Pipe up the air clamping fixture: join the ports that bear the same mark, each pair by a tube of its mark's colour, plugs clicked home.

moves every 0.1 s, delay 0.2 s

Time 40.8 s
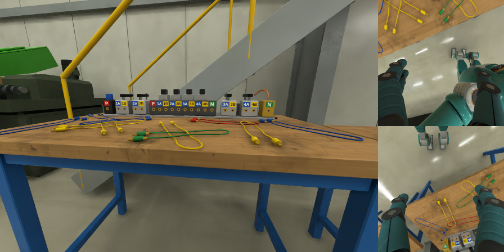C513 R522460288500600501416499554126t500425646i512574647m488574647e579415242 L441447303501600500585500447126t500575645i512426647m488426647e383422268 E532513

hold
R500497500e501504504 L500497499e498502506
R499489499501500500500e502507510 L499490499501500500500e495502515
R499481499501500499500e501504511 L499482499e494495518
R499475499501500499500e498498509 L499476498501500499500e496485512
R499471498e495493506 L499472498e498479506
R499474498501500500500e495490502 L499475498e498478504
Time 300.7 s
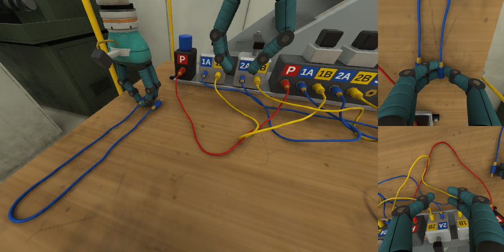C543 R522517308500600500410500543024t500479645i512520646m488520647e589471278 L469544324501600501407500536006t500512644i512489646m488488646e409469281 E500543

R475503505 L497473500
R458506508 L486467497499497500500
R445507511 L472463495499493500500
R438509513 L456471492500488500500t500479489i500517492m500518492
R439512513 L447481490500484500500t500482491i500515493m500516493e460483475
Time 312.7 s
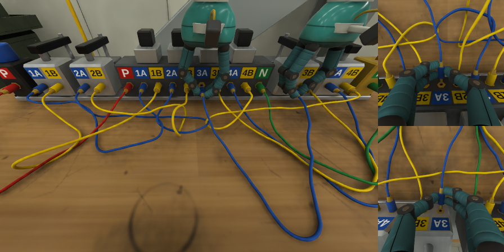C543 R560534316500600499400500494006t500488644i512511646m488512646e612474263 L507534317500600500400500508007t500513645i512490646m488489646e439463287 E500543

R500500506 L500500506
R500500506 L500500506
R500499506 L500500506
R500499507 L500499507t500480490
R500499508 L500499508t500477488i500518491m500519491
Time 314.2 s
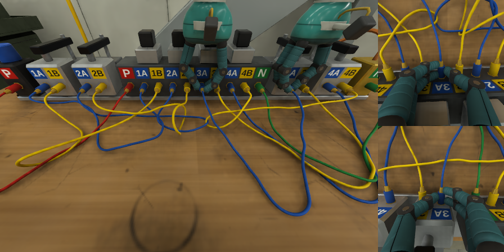C543 R561534323500600497400500493006t500488644i512511646m488512646e608475268 L507534323499600498400500509006t500513645i512490646m488489646e443464288 E500543

hold
hold
hold
R499499503502500500500 L499499503502499499500
R500499502 L499498502
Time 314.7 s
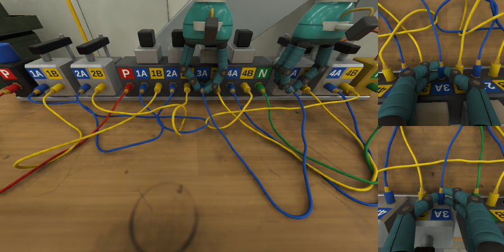C543 R561534322500600497400500494006t500488644i512511646m488512646e608474266 L507534322499600498400499510006t500513645i512490646m488489646e443464288 E500543

R500499502
L500499502
hold
hold
R500500500500500500500 L500500500500500500500
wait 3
Rt500517492i500488495m500486494 Lt500483492i500512495m500513494
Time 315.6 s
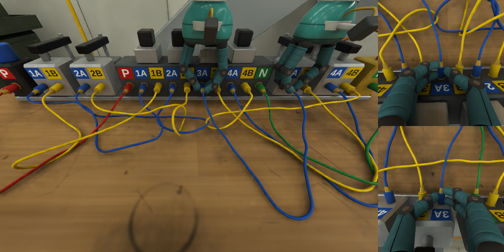C543 R561534321500600498400500493008t500487645i512512646m488513647e609474265 L507534322500600500400500509009t500514645i512489646m488488646e442464287 E500543

Rt500503499i500498499m500497499 Lt500497499i500502499m500502499
Rt500499500i500501500m500501500 Lt500501500i500499500m500499500
Rt500498500i500502500m500502500 Lt500502500i500498500m500498500
Rt500497500i500503500m500503500 Lt500503500i500497500m500497500
Ri500503500m500503500
Rt500498500 Lt500502500i500498500m500498500
Ri500502500 Lt500500499
Rt500499500 Lm500498500
hold
R500498500i500501500 L500498500
R500494500t500499500i500501500 L500494499m500498500
R500488498t500493500i500507500m500506500 L500488498t500507501i500492500m500492500
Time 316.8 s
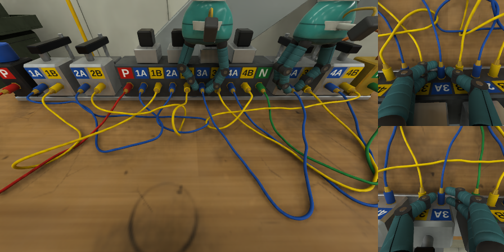C543 R561534321500600498400500493016t500483645i512516646m488517647e609474265 L507534322500600500400500509015t500517644i512485646m488485646e441464287 E500543

R500483494t500488500i500511500m500511500 L500482495t500511501i500487500m500488500
R500477488 L500477489t500510501
R500470478501501501500m500506500 L500470479t500506500
R500469468 L499470468t500503500
R501479457500500500500 L500478457e486483499
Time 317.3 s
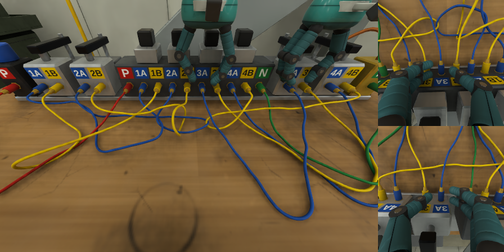C543 R561527318500600498400500493035t500473645i512525646m488526647e611471264 L507526319500600500400500509034t500526645i512475646m488474646e439460287 E500543

R501489452 L500490452500500501500
R500496453500500500500 L500497454
R500500459 L500500460
R500501470 L500501471
R500500482 L500501482
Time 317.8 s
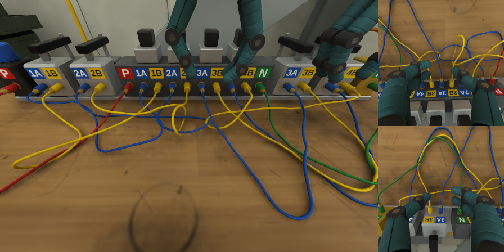C543 R560517296500600500400500494040t500471645i512527646m488528647e621465254 L507517297500600501400500509039t500529645i512472646m488472646e433453287 E500543

R500500493
R500500499500500500500 L500500499
hold
L500500500
R501500501t500504501i500496501m500495500 L502500504t500495500i500504500m500504500
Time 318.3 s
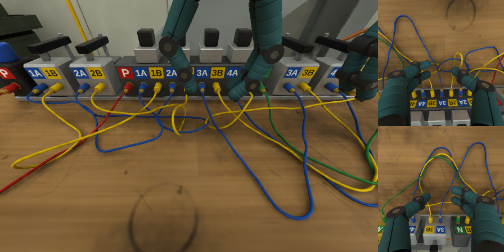C543 R560517287500600500400500494040t500471645i512527646m488528647e625463249 L507517288500600500400500509039t500529645i512472646m488472646e432453287 E500543

R504500503 L505500515
R508500505t500505500i500495500m500495500 L510499530500499500500i500504500m500504500
R511500508t500502499i500498499m500498499 L516499546t500496500i500504500m500504500
R513500509t500511497i500491498m500492498 L518505553500499500500t500496500i500504500m500504500e527504501
R514501509t500503499i500498499m500498499 L515518550i500504500m500504500e528510500
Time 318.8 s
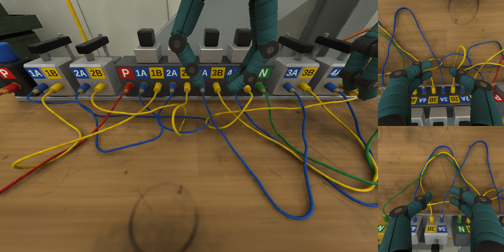C543 R562517288500600500400500494032t500475646i512524647m488524647e625463248 L509517295500600500400500508031t500524645i512476646m488475646e435454287 E500543

R512500508t500512496i500491497m500491497 L509526540501499499500i500501500m500501500e523516499
R508499506t500497501i500501501m500501501 L504525526t500490497i500507498m500507498
R505500503t500496502 L501519514t500499500i500500501m500500501
Ri500504502 L500510505t500492498i500506499m500506499
R501500501 Lt500505501i500498501m500499501
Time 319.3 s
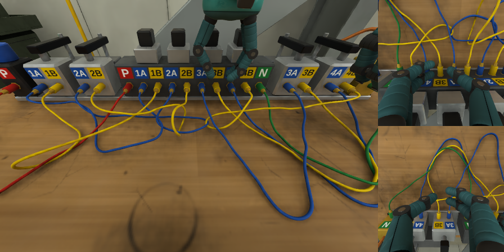C543 R568517293500600500400500494015t500484643i512517645m488517645e627462246 L516526317500600499400500506021t500518645i512481646m488480646e448460287 E500543

L500500500
Lt500505502
L500504501500501500500t500502501
L500514503500503500500
L500519505500504500500t500495500i500504500m500504500
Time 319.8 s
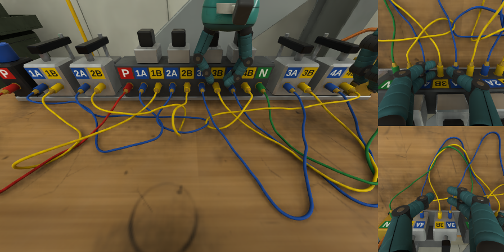C543 R569517293500600500400500494024t500478645i512520647m488520646e627462245 L516528319500600500400500507021t500520645i512481646m488482646e448461287 E500543

L500513503
L500505501500501500500t500495500i500505500m500505500
Lt500495500i500505500m500504500
Lt500495500i500505500m500499500
Lt500500499i500505500m500498500
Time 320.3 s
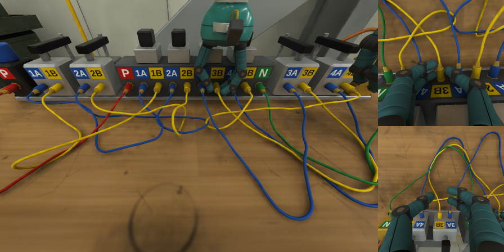C543 R569517293500600500400500494024t500478645i512520647m488520646e627462245 L516534320500600500401500511013t500515645i512485646m488486646e450465286 E500543

Lt500492496i500506498m500506498
Lt500481491i500514494m500515495
Lt500472484i500520489m500522490
Lt500472484i500521489
Lm500521490
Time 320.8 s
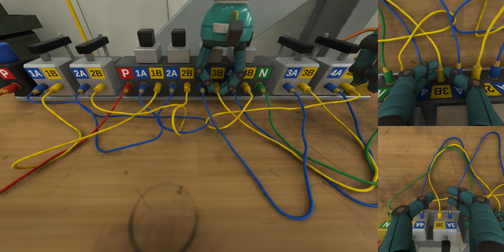C543 R569517293500600500400500494024t500478645i512520647m488520646e627462246 L516534320500600500401500511006t500512645i512489646m488487646e450465286 E500543

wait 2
L500500501
L500498504
L500497507
L500497509
L500498511
L499498513
L499499514
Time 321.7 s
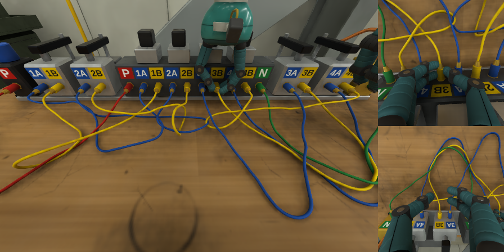C543 R569517293500600500400500494024t500478645i512520647m488520646e627462246 L516534321500600499401500512006t500512645i512489646m488488646e451465286 E500543

L499500515
L500500515
L501499516
hold
L500498515
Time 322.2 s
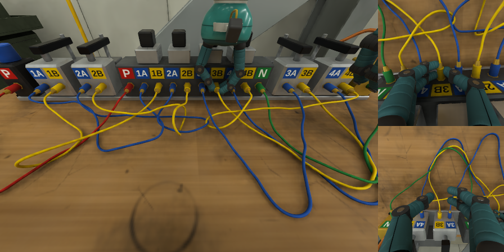C543 R569517293500600500400500494024t500478645i512520647m488520646e627462246 L516534322500600498401500512006t500512645i512489646m488488646e452466287 E500543

L499499514
L499499515
L498500515
L499501516
L500501516
L500500516
hold
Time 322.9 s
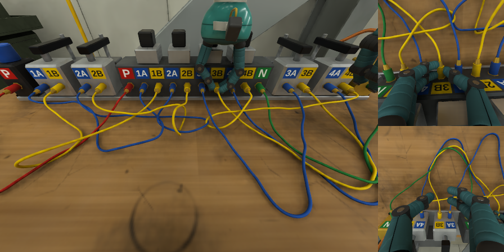C543 R569517293500600500400500494024t500478645i512520647m488520646e627462246 L516534323500600498401500512006t500512645i512489646m488488646e453466287 E500543

hold
L499500512
L499500509
L500501505
L500501503
L500501503
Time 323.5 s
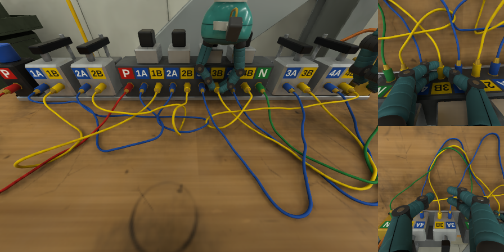C543 R569517293500600500400500494024t500478645i512520647m488520646e627462246 L516534322500600498401500512006t500512645i512489646m488488646e452466286 E500543

L500501503
hold
hold
L500501505
L500501506t500474485
Lt500481490i500514494m500514494
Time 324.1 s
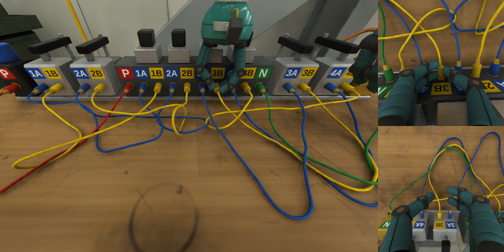C543 R569517293500600500400500494024t500478645i512520647m488520646e627462246 L516534322500600499401500511006t500512645i512489646m488488646e451465286 E500543

Lt500495497i500502498m500503498
Lt500506501i500494501m500495501
Lt500507501i500493501m500494501
Lt500507501i500493501m500494501
Lt500506501m500494501
Li500499500m500493501
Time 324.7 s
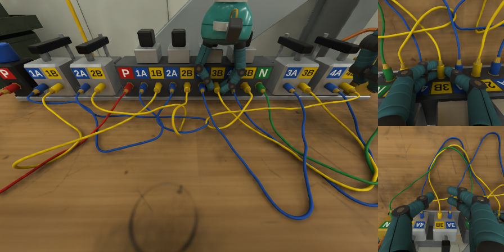C543 R569517293500600500400500494024t500478645i512520647m488520646e627462246 L516534322500600500401500511015t500517645i512484646m488486646e451466286 E500543

L499499503
L499496501i500501500m500492502
L499491498t500508500i500497500m500487502
L500484495t500515500i500491500m500482501
L500479490i500491500m500488500
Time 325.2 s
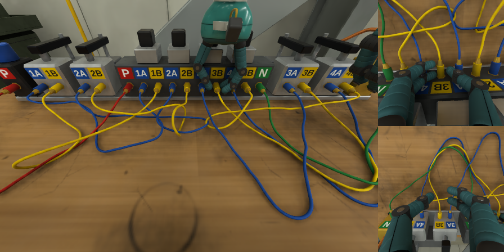C543 R569517293500600500400500494024t500478645i512520647m488520646e627462246 L516533322500600500401500511020t500520645i512481647m488483646e451465286 E500543

L500473481t500504500m500497499
L499469471t500498500m500503499
L496475461e482482501
L494486454e481486501
L492495453500500500500t500499500
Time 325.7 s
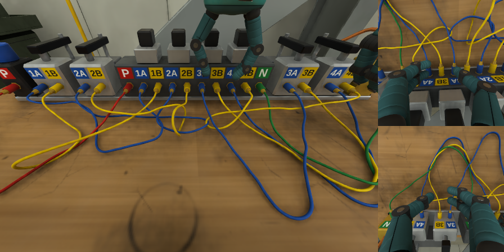C543 R569517293500600500400500494024t500478645i512520647m488520646e627462245 L515519311500600501401500511043t500531646i512472647m488470647e443456287 E500543

L491501457t500499500m500501500
R500499500 L492501468
L495501479
L498501490
hold
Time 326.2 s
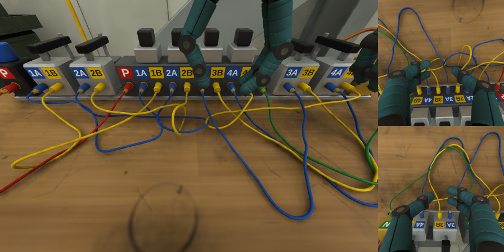C543 R569517293500600500400500494024t500478645i512520647m488520646e627462246 L511517290501600501401500511040t500529646i512472647m488472646e436454287 E500543

L500500500
hold
hold
L500500500
hold
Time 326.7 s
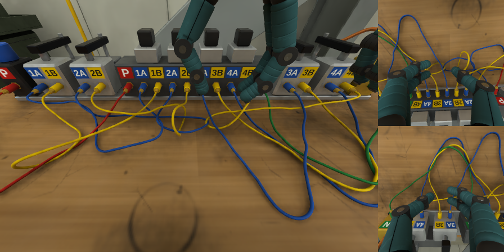C543 R569517293500600500400500494024t500478645i512520647m488520646e627462245 L511517288500600501401500511040t500529646i512472647m488472646e436454287 E500543

hold
hold
hold
hold
hold
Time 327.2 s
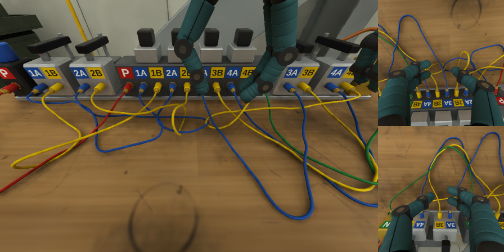C543 R569517293500600500400500494024t500478645i512520647m488520646e627462245 L511517288500600500401500511040t500529646i512472647m488472646e436454287 E500543

done
